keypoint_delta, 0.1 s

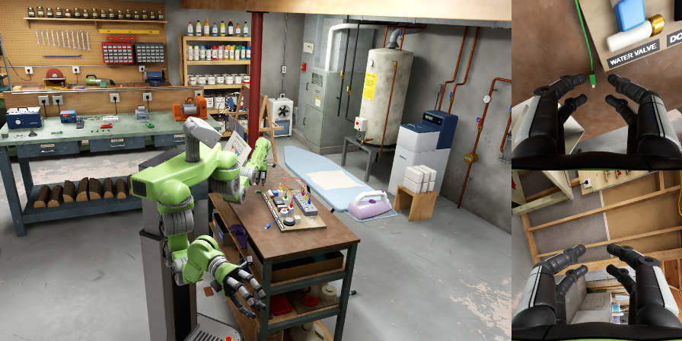R 27 697 754, 65 10 -76, -10 -97 -22, 30, tips 18 -23 147, 18 23 147, -18 23 147, -18 -23 147. L 69 1006 2177, -2 100 -1, -18 -2 -98, 30, tips 19 23 147, 18 -23 147, -18 -23 147, -18 23 147. Base. Camera 1091, 1 39 92, 100 -4 0

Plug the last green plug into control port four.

R500500500499501500499501500 L494518510502501499501499508t500500500i500500500m500500500r500500500 B500500500
